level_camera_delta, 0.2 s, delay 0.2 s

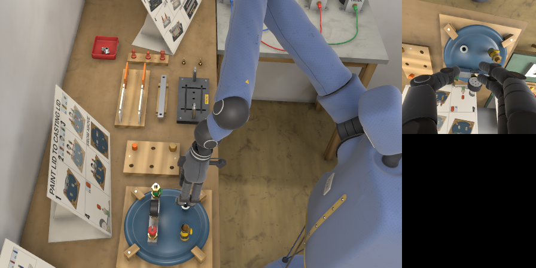R 35 1216 782, -20 98 -3, 8 -2 -100, 38, tips 0 -31 176, 15 30 178, -15 30 178. Base. Camera 1389, 5 77 64, 100 -7 0

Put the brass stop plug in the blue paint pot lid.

R490496571519422517500t500500500i500500500m500500500 B500500500
